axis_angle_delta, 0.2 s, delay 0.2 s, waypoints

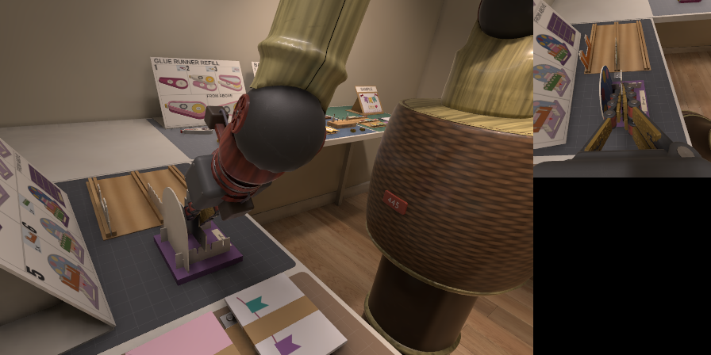R 602 -36 91, 17 -69 -71, -98 -22 -1, 1. Camera 669 390 356, -37 -83 -42, -93 37 8

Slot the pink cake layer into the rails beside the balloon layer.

position: 0.6 0.3 -1.4; rotation: -0.06 -0.67 0.74 1.2; gripper: 0.0
